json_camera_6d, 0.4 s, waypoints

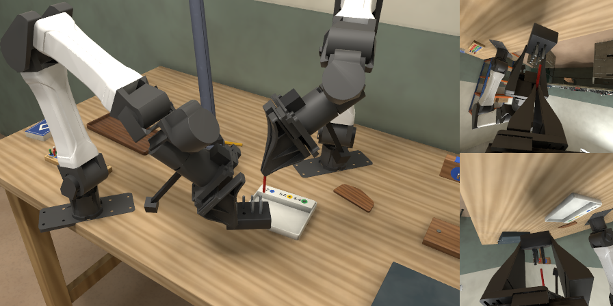R 1 109 785, 74 53 41, -7 -55 83, 49. L 64 28 731, -80 58 17, 22 55 -81, 3. Camera 630, 0 -83 -55
{"right": {"position": [0.001, 0.109, 0.785], "rotation": [-0.671, 0.643, 0.369, -0.069, -0.549, 0.833], "gripper": 0.049}, "left": {"position": [0.064, 0.028, 0.731], "rotation": [0.562, 0.604, 0.565, 0.222, 0.549, -0.806], "gripper": 0.003}}

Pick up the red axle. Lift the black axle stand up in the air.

{"right": {"position": [0.001, 0.109, 0.785], "rotation": [-0.666, 0.652, 0.362, -0.080, -0.546, 0.834], "gripper": 0.040}, "left": {"position": [0.046, 0.030, 0.728], "rotation": [0.568, 0.592, 0.572, 0.227, 0.555, -0.800], "gripper": 0.000}}
